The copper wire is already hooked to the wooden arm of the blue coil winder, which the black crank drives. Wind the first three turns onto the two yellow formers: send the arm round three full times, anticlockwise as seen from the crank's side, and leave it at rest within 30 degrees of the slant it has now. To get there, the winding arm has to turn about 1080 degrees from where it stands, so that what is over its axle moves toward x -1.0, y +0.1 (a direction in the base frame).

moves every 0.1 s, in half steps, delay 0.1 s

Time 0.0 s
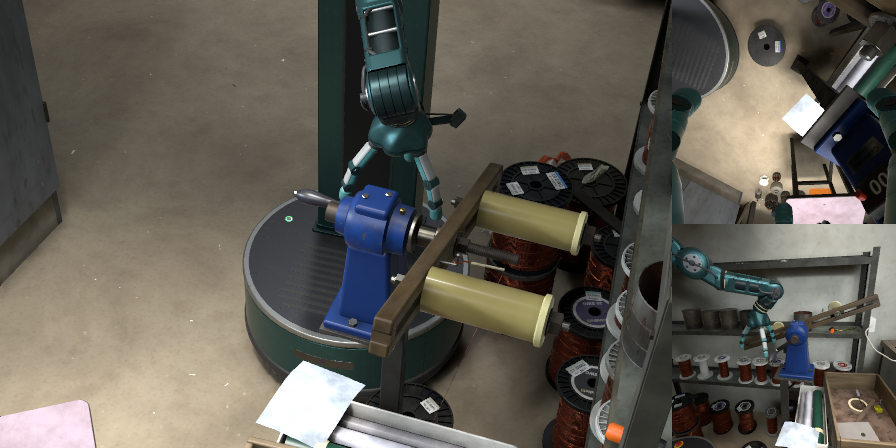C542 R533791589500600500472500404148t500416653i573542653m427542653e522711634

hold
R494516502494502496500t500506500i495497500m505497500
R482536509484508493500t500512500i490494500m510494500
R467550522472510491500t500511500i490494500m510494500
R456546536464506492500t500509500i491495500m509495500
R448534549460500496500t500506500i491495500m509495500
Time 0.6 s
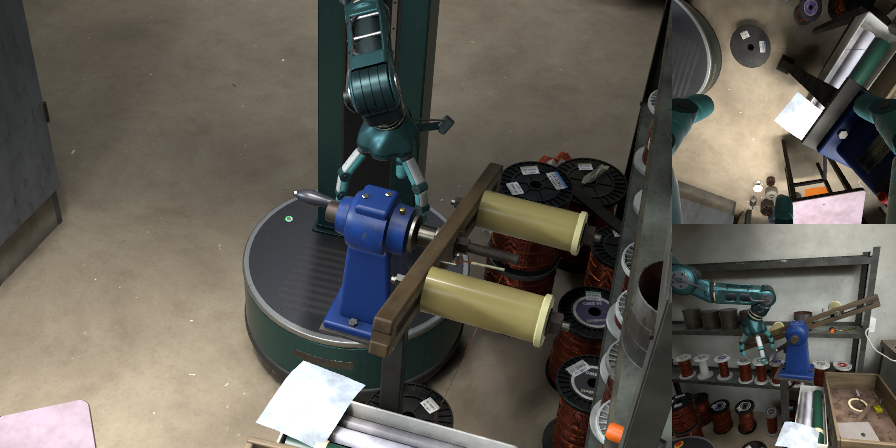C542 R528799591504599486467488406128t500427653i563536653m437536653e518723644

R441516555460492502500t500505500i491495500m509495500
R437502553460484508500t500505500i491495500m509495500
R436492545465476514500t500507500i491495500m509495500
R438486537469472520500t500508500i490494500m509495500
R441480529475470523500t500508500i490494500m510494500
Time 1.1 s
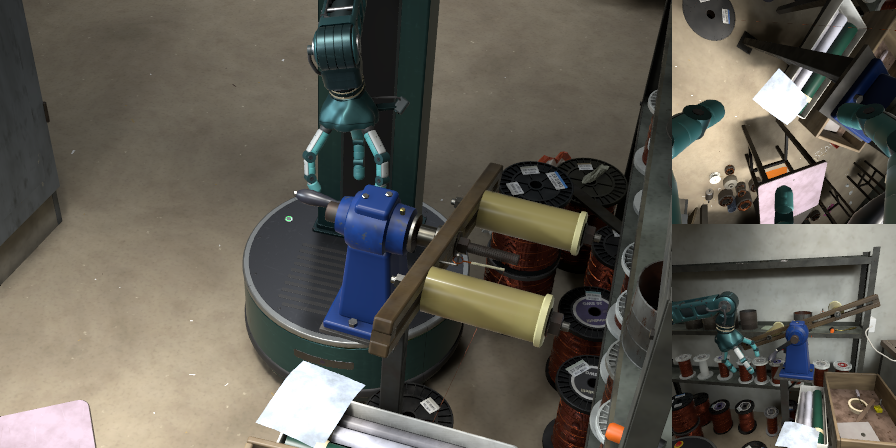C542 R511800604503588453484454413099t500438653i548528653m452528653e513743682

R445478523479468525500t500508500i490494500m510494500
R449476515483466527500t500508500i490494500m510494500
R452476510487464529500t500508500i490494500m510494500
R456476504491464528500t500508500i489494500m511494500
R458476500493462526500t500511500i491495500m510494500
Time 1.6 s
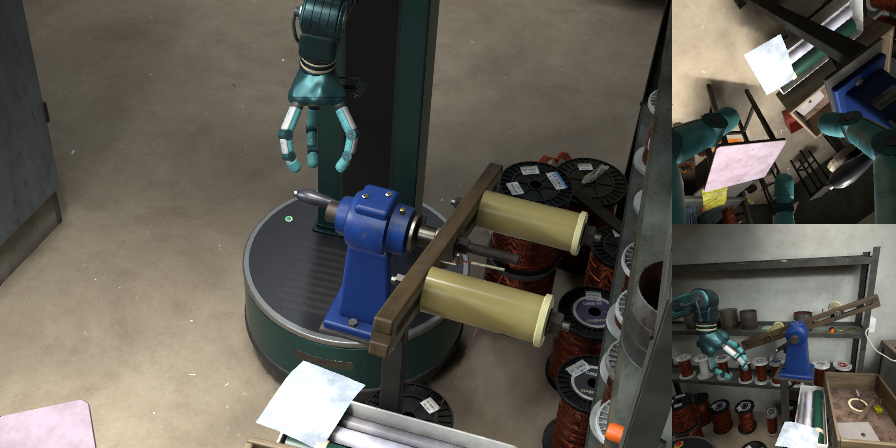C542 R498794608501581442522443421068t500451653i533519653m466519653e513745692

R460478496493462524500t500512500i495497500m505497500
R464478492495462524500t500513500i497498500m504498500
R465478488495462524500t500503499i496497499m504497499
R467476484495462524500t500511496i483490493m516490493
R469478482493462524500t500504500i499500500m500500499
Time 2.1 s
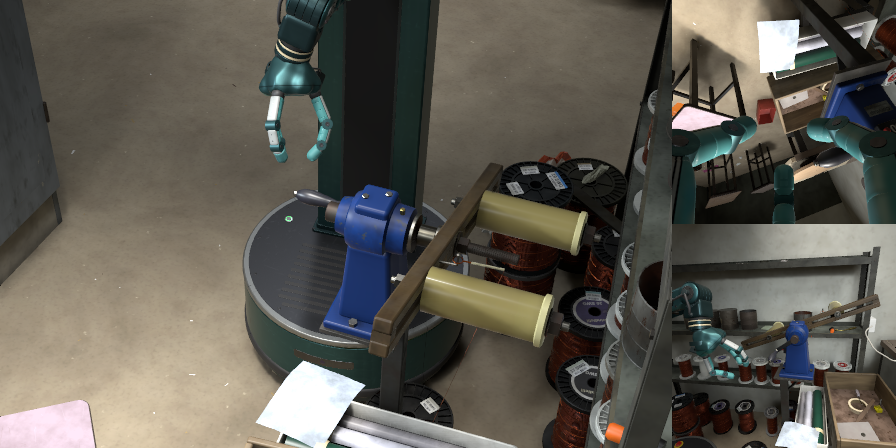C542 R489788606504579439559449438043t500465652i523514651m477513651e513745693

R471480479493462524500t500509498i492496497m507496497
R473482477493462524500t500500502i508505503m492505503
R475482475493462524500
R479482473493460522500
R481484471493460522500
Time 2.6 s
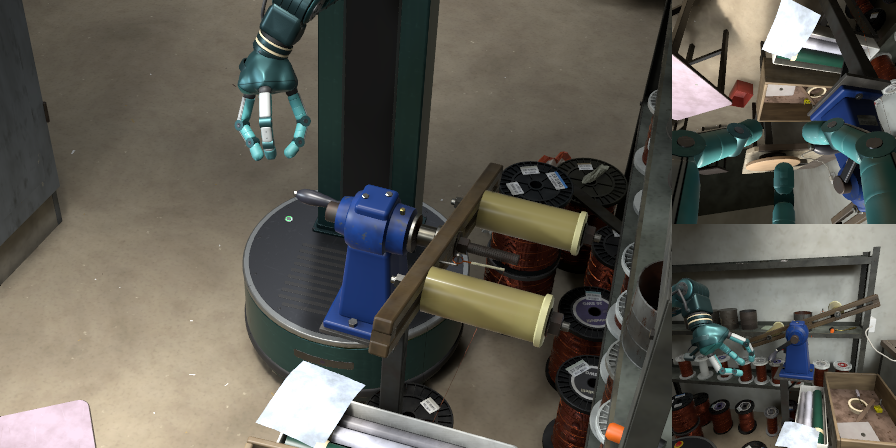C542 R483783601509577437584460463042t500469652i525514652m475514652e512745692

R482486469493462522500
R482486467491462524500
R484484463491462524500
R486486461491462524500
R490488456489464525500
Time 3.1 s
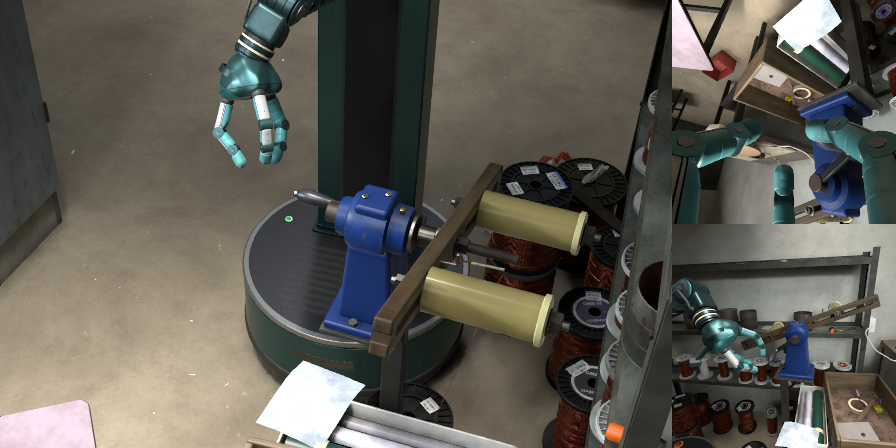C542 R478779591516576437598480501045t500469653i526515652m473515652e510744688

R492490452489464523500
R498490452491468520500
R500490458493472516500
R504494466495478512500
R503496476496486506500
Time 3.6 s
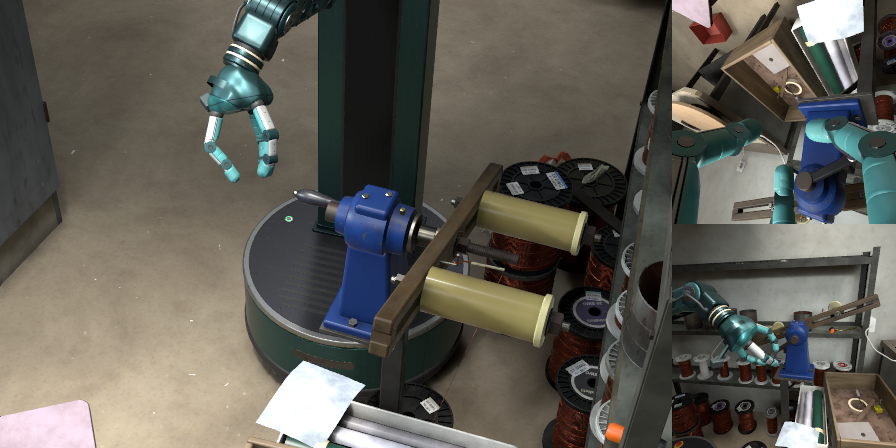C542 R477777580520575437596496527045t500469653i526515652m473515652e507743683

R501498490498494502500
R500498498
hold
hold
R500504500
R500514500e500514500
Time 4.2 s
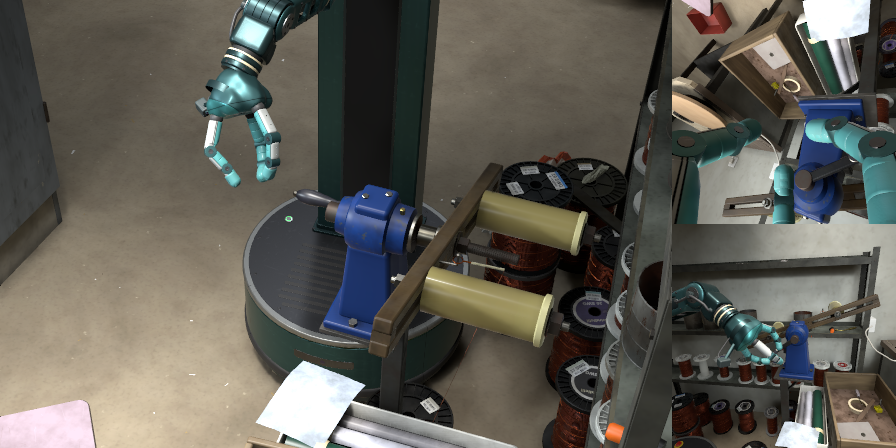C542 R477777578522574437595499531045t500469653i526515652m473515652e506742681

R500530500e500530500
R500546500e500542502
R500554500e500544502
R500552500e500544502
R500544500e500544502
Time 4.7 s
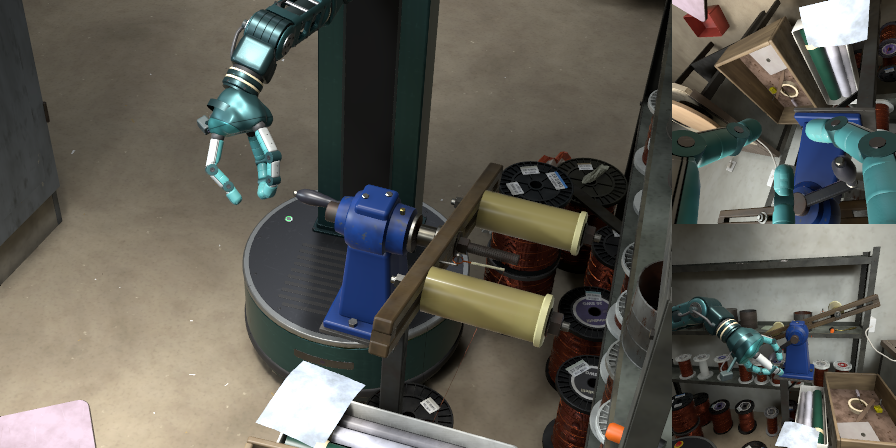C542 R477787578522574437595498531045t500469653i526515652m473515652e506750681

R500540500e500544500
R500540500e500544500
R500532500e500544500
R500518500e500530498
hold
